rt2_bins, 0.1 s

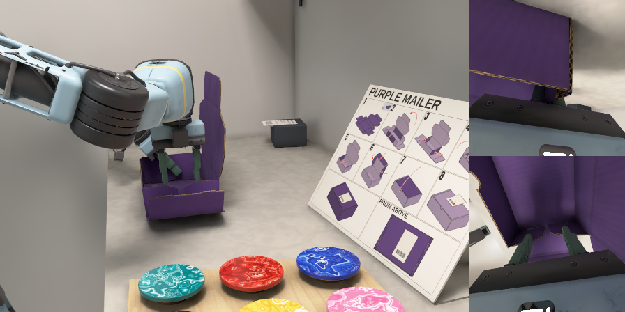R 460 -83 84, 1 0 -100, 100 -8 1, 60. L 497 138 35, 60 -9 -79, 14 99 0, 10. Base. Camera 241 -1061 397, 32 91 -26, 94 -34 -4

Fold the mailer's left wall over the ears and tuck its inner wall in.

0 128 128 128 128 128 128 117 128 128 124 128 128 128 235 128 128 128
